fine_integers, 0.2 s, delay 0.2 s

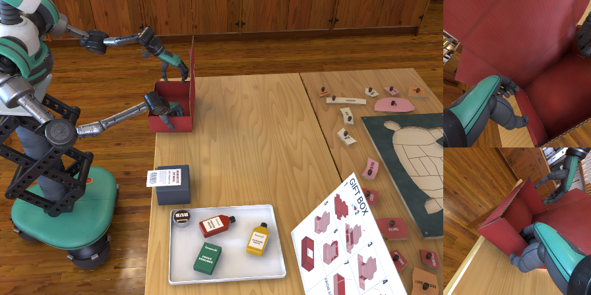R 591 -128 834, 29 0 -96, 6 100 2, 23, tips 16 31 123, 21 69 125, 4 68 125, -13 67 121, -28 67 109. L 594 117 895, 1 0 -100, -99 14 -1, 59, tips 15 -10 124, 21 -84 125, 4 -85 125, -12 -84 122, -27 -86 109. Base. Camera 715 -1466 1892, 4 75 -66, 100 -6 -1
59052,-12759,83356,958,28409,146,2295,1586,3088,12272,2059,6931,12469,397,6836,12484,-1254,6694,12142,-2790,6652,10931,59386,11701,89486,-20568,23613,-48,5927,1495,-1025,12428,2112,-8425,12534,434,-8478,12524,-1215,-8442,12200,-2716,-8649,10939,0,0,0

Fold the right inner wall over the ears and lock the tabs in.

59239,-13312,82615,1139,28432,665,644,1631,3867,12078,2058,6071,12375,406,6427,12414,-1258,6430,12104,-2784,6593,10930,59447,11796,88119,-20622,23715,158,6816,1399,-565,12438,2109,-8454,12530,420,-9346,12761,-1286,-8421,12204,-2717,-8561,10942,0,-9,-4
